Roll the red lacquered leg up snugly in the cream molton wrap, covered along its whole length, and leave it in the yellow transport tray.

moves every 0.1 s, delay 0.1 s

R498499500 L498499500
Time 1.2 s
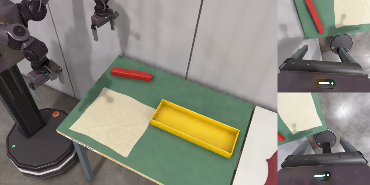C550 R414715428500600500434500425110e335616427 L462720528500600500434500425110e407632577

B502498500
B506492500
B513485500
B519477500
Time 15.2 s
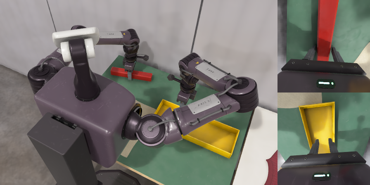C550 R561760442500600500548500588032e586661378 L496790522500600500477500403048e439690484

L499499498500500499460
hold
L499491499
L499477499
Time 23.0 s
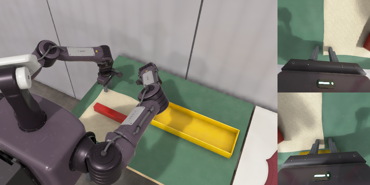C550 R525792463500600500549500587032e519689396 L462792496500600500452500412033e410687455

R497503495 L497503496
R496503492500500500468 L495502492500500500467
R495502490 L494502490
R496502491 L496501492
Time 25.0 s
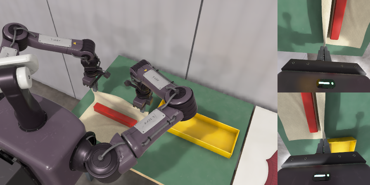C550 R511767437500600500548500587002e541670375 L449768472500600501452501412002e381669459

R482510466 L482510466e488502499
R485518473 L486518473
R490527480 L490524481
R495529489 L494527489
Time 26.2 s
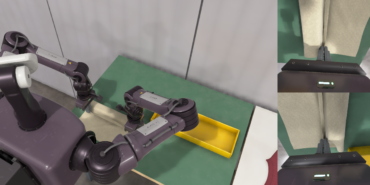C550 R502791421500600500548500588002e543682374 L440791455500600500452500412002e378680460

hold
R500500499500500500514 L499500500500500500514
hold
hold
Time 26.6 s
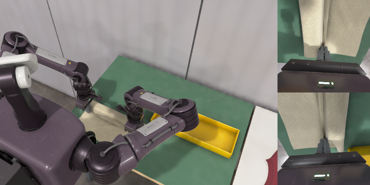C550 R502790421500600500548500588002e543682374 L440790455500600500452500412002e377680460

hold
R500500499 L500500499
hold
hold
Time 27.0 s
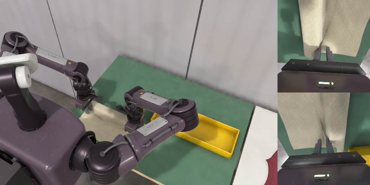C550 R502791421500600500548500587016e543682374 L440791455500600500452500412016e377680460

R499490498 L500490498
R498475497500500500515 L499475497500500500508
R492469503 L491464499
R483472512500500500520 L481458504500500500514
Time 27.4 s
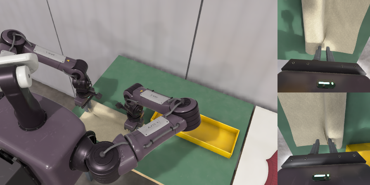C550 R501784421500600500548500587031e544679373 L439783455500600500452500412016e376678460

R473481523e480491525 L471459511
R466492532500500500523 L463464517500500500521e460482486
R463498537 L458469519e459486483
R463499537500500500515 L458469518500500501503e461491482
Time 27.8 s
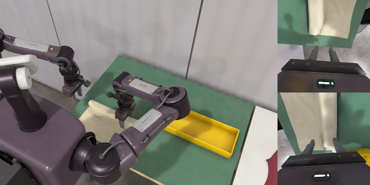C550 R489778433500600500548500588068e536676382 L425767461501600500452501412037e360670456

R468505531 L464471515
R475514523 L472477511
R486519514 L484486507
R496519505 L495494502500500500500
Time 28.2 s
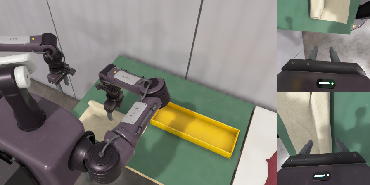C550 R476781446500600499548501588079e521680395 L411756468501600500452501412040e344667448

R501513500
R501505498
hold
hold
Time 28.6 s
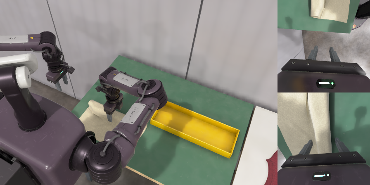C550 R476786447500600500548500588079e518683396 L410755468501600500452501412040e342667447

hold
hold
hold
R502499498 L502499499
hold
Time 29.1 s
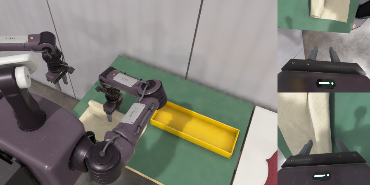C550 R475786447500600500548500588079e519683396 L410755468501600500452500412040e342667447

hold
hold
R500500499500500500460
R500500499500500500460
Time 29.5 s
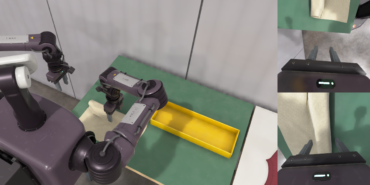C550 R476786447500600500548500588079e519683396 L411755468501600500452500412040e342667447

R500499498500500500460
hold
R501499499500500500462
hold
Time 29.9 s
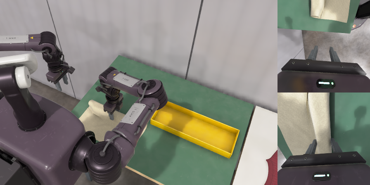C550 R476786447500600500548500588043e519683396 L411755468501600500452500412040e342667447

hold
hold
hold
hold
R501499500502500499500
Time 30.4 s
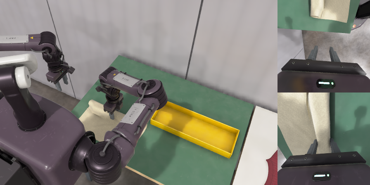C550 R476786447500600499548501588042e519683396 L411755468501600500452500412040e342667447

R502498504509500496500
R503497510516500492500
R504496514521500488500
R505496517525500486500e491494506
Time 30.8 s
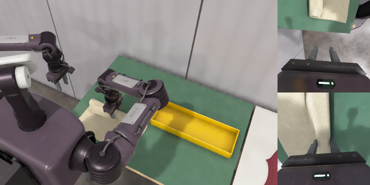C550 R477786449507599512548486587042e520682396 L411755468501600500452500412040e342667447

R505497517527500486500
R505498515527500486500
R505499512527500485500
R504500508526500486500
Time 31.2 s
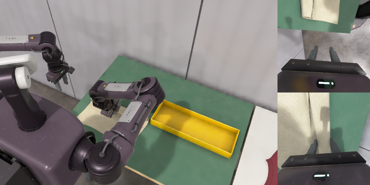C550 R479785457527583549540444572042e515682398 L410755468501600500452500412040e342668447

R502501504522500489500e482525506
R501501501516500492510e491528500
R501501500508500495507
R502500499
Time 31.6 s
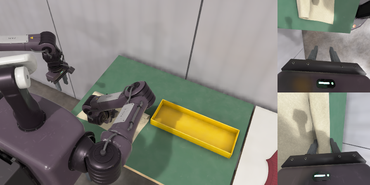C550 R479785460540556572528417549042e508692401 L410755468501600500452501412040e342667447

hold
R500503497
R497502491498500501500
R494501484494500503519
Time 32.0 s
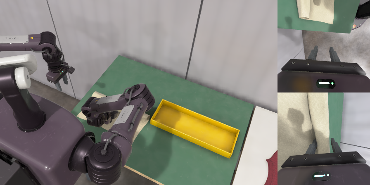C550 R480785460541554574526416547048e508694401 L411755468501600500452500412040e343667447

R492496481484500508500
R494491485476500513527
R499492494471501515500
R502499502468500517528
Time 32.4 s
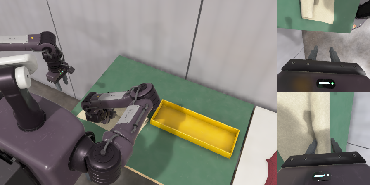C550 R477783454534572560535431563049e514690398 L411755468501600500452500412040e342668447

R503504506467499519500
R503506506468500518506
R502506504473500515500e484505508
R501504502480500511500
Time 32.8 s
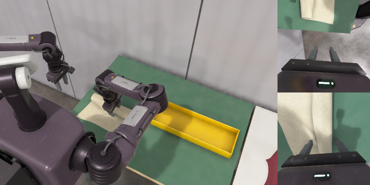C550 R478785456511598518547479586077e519688396 L411755468501600500452500412040e342668447

R501501500490500506500
hold
hold
L501499498
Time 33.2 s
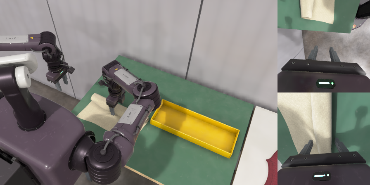C550 R478786457500600499548500588076e514689398 L410755468501600500452500412040e342667447

hold
hold
hold
hold
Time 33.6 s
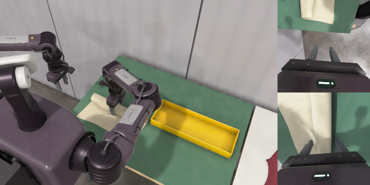C550 R478786457500600500548500588076e514689398 L411755468501600500452500412040e342667447

R500499498500500500460
R500499498500500500460
R500500498500500500460
hold
R501499499500500500463
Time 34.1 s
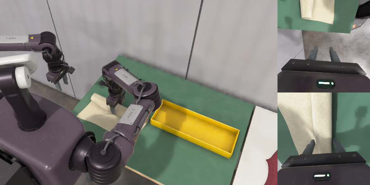C550 R478786457500600500548500588055e514689398 L411755468501600500452500412040e342667447

hold
R500499498
R501499499505500498500
R502498501512500494500
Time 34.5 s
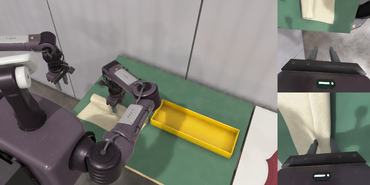C550 R478786457501600500548499588042e514689398 L411755468501600500452500412040e342667447

R503497503519500490500
R503496504524500487500
R503496504527500486500
R503497504527500486500e496499502
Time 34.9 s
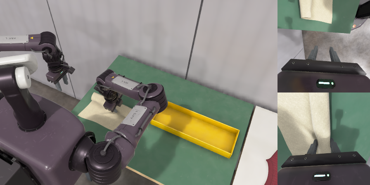C550 R479785458517594531545465582042e519688396 L411755468501600500452500412040e342667447

R503499503527500485500e487503507
R502500502527500485500
R500501499524500487500
R500502498519500490510
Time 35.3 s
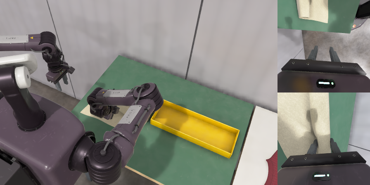C550 R480785460536568564533426559042e515690398 L410755468501600500452500412040e342667447

R500502498512500494507
hold
R501501499500500499500
hold
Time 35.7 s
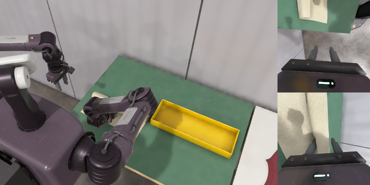C550 R480785460540554574526416547049e511696399 L411755468501600500452501412040e343667447

R499502494498500501500
R495502487497500502519
R493498483489500505500e507496497
R493492483480501510528e516484496
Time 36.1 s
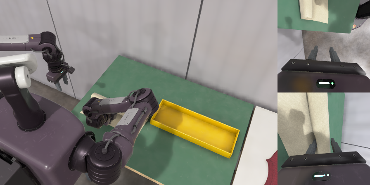C550 R478785457539558572528418550048e511697398 L411755468501600500452500412040e343667447

R496490490473501514500
R500496498469500516514
R502502502467500518500
R502506502466500519500
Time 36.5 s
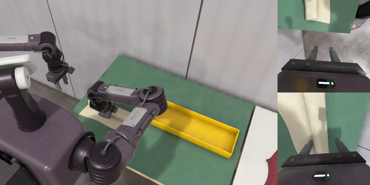C550 R477783454524588541542453577077e520691395 L411755468501600500452501412040e342667447

R501506501471500517500
R499505499477500513500e482501510
R500503498485500508500e483497509
hold
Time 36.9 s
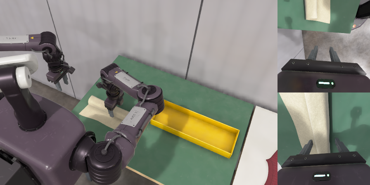C550 R477786455502600502548497588077e517691397 L411755468501600500452500412040e342668447

hold
R501499498500500500500
hold
R500499499500500500460
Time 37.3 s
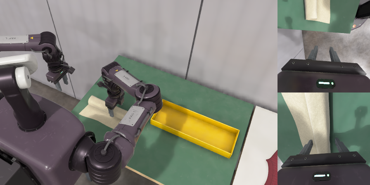C550 R477786454500600500548500588077e515691397 L411755468501600500452501412040e342667447

R500499499500500500460
R500499498500500500460
hold
R501500498501500500460
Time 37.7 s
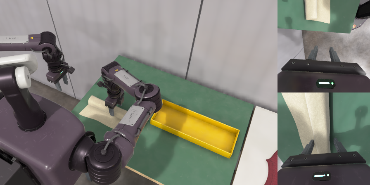C550 R477786454500600499548501588061e515691398 L411755468501600500452500412040e342668447

R501500499501500500472
hold
hold
hold
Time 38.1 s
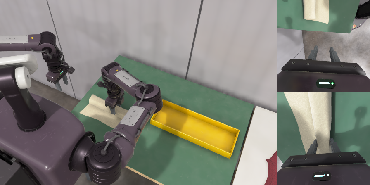C550 R477786454500600500548500588042e516691397 L411755468501600500452501412040e342667447

hold
hold
R502499500504500498500
R503498502511500494500
R504497505519500490500
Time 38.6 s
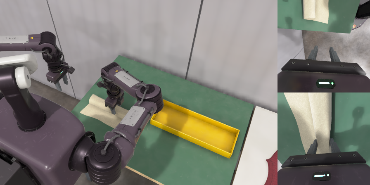C550 R477786455503600505548494587042e516690397 L411755468501600500452500412040e342668447

R504496506524500487500
R504496507527500486500
R505497507527500486500e496501501
R504499506527500486500e489504505
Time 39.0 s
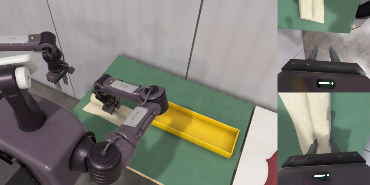C550 R479785458522589540543454578042e520689395 L411755468501600500452500412040e342668447

R503500504527500485500e483511508
R501501500523500487500e481517507
R500501499519500490510
R500501499512500493507
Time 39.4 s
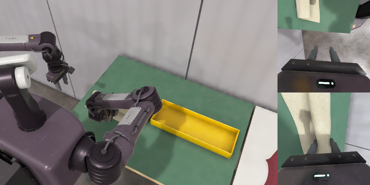C550 R480785460538561569530421554042e514694398 L410755468501600500452500412040e342667447

R501501499505500497500
hold
hold
R499503493497500501500
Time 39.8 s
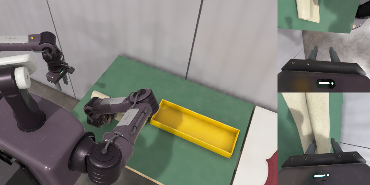C550 R480785460541553574526415547050e512698398 L411755468501600500452501412040e343667447

R495502487496500502519
R492498483490500505500
R492492482480500510528e516486495
R497490489473501514500
